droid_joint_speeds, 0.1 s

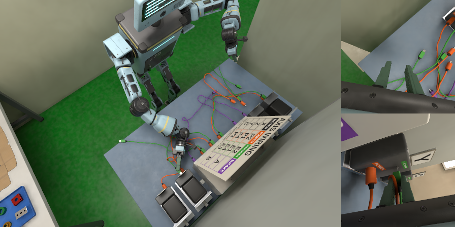R joints 97 23 -111 53 2 -79 34, 736 -402 90, 66 -74 -6, 0 -8 100, 14. L joints 125 73 -102 129 67 -88 91, 448 378 172, 34 24 -91, 58 -82 0, 31. Torso joints 440. Base. Camera 894 -494 1198, -37 23 -90, 64 76 -7

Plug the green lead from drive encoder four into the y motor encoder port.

[0.01, 0.06, 0.00, 0.11, -0.01, -0.05, 0.01, 1.00, 0.00, 0.00, 0.00, 0.00, 0.00, 0.00, 0.00, 0.72, 0.000, 0.000, 0.000, 0.00]
